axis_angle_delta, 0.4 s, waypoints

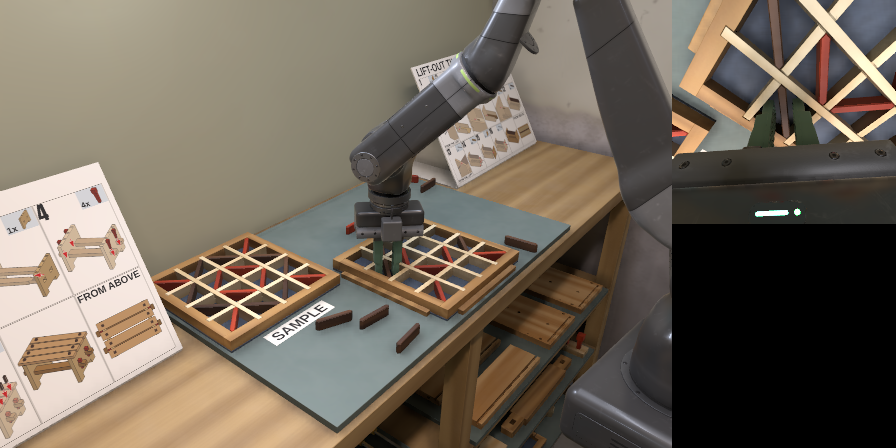R 517 112 32, 0 0 -100, -63 -78 0, 18. Base. Camera -85 767 575, 66 -59 -46, -67 -74 -1

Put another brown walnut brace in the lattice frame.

position: -0.4 0.2 2.9; rotation: -0.02 0.08 -1.00 1.0
